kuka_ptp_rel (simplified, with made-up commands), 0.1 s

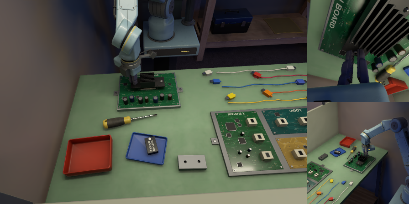R joints 30 33 18 101 -28 56 25, 549 -145 54, 0 0 -100, 70 71 0, 9. Torso joints 463. Camera 1055 -79 570, -61 1 -79, 5 100 -3

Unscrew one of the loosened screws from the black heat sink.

PTP_REL {A1 1.64, A2 0.26, A3 2.51, A4 0.30, A5 -2.47, A6 0.16, A7 -10.83}
GRIP(0.1)
